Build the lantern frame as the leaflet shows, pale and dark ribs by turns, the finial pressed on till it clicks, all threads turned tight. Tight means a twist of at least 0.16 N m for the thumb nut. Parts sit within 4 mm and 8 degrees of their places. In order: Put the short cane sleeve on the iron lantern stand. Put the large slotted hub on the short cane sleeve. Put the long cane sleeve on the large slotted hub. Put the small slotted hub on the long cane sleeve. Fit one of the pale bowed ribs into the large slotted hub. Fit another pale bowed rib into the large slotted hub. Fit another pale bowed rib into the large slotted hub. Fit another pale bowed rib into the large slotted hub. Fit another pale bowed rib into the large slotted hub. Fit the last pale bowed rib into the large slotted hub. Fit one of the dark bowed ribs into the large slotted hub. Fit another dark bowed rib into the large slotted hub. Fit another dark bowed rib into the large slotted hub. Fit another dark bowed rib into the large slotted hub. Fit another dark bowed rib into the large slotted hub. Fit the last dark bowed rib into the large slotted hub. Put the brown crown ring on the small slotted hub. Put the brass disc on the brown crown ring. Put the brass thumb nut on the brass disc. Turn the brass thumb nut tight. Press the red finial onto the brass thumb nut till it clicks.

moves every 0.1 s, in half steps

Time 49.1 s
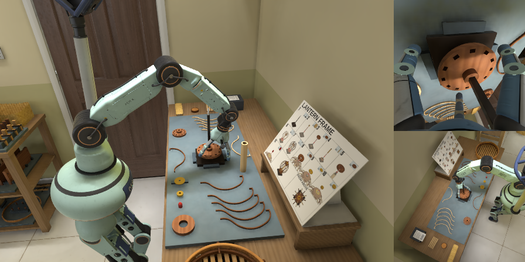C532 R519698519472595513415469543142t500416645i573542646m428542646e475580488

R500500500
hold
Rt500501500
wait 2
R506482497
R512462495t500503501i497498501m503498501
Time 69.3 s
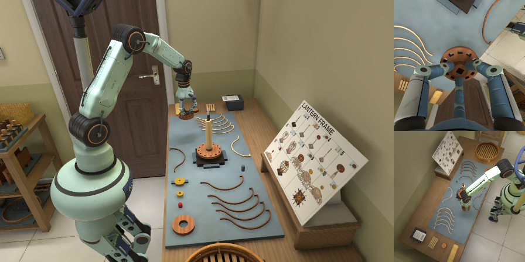C532 R486660562501600501400501491025t500480645i518510646m482510645e438551503

R538416444502500496500
R538416444502500496500
R536418446504500496500
R536418446504500496500
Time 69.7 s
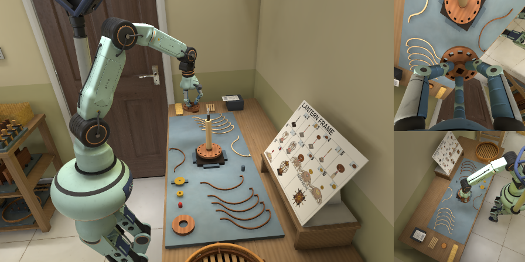C532 R494642550504600504400504491025t500480645i518510646m482510645e434544491

R536416444503500494500
R538416444503502494500
R542424441501502494500
R548440437
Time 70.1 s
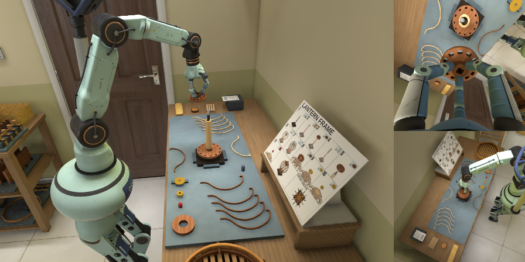C532 R503624537509599507401509492025t500480645i518510646m482510645e430540482

R551476432494502505500
R551512432489502511500
R539530450489502513500
R523528469493500509500
